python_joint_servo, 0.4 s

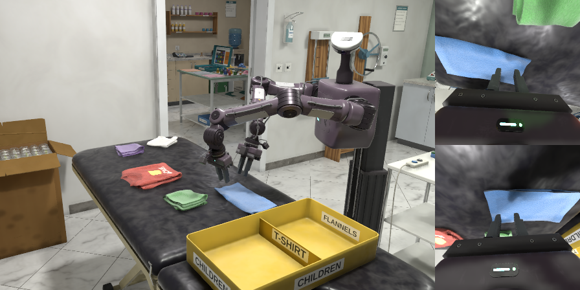R joints 96 15 -103 98 -63 -13 138, 506 53 926, 32 22 -92, -55 83 0, 28. L joints 103 5 -136 49 -66 55 -9, 596 116 926, -24 -17 -96, 58 -81 0, 28. Torso joints 722. Base. Camera 811 1644 1576, -11 -94 -31, -99 12 2
right.servo_j([1.683, 0.264, -1.799, 1.709, -1.091, -0.227, 2.407])
right.gripper.move(0.028)
left.servo_j([1.803, 0.091, -2.365, 0.849, -1.150, 0.964, -0.161])
left.gripper.move(0.028)
torso.move(0.722)
base.move(0.000, 0.000, 0.000)

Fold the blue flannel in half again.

right.servo_j([1.684, 0.263, -1.799, 1.712, -1.093, -0.228, 2.410])
left.servo_j([1.806, 0.097, -2.360, 0.857, -1.151, 0.957, -0.159])
base.move(0.013, 0.013, -0.116)
